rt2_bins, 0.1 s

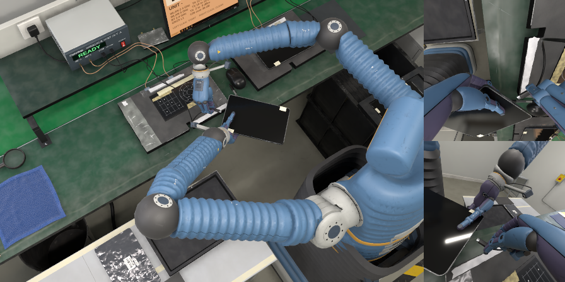R 646 244 83, -26 -24 -94, -64 77 -2, 0, tips 15 37 143, 15 54 142, 6 37 78, -9 36 58. L 574 204 84, 58 -78 -23, 35 -2 94, 1, tips 11 -36 145, 24 -51 141, 11 -53 145, -10 -60 141. Camera -50 768 1678, 33 -25 -91, -54 -84 4

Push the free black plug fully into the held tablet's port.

0 129 128 128 127 129 128 254 128 128 128 128 128 128 128 128 128 128 128 128 129 128 129 129 126 129 255 128 128 128 128 128 128 128 128 128 128 128 128
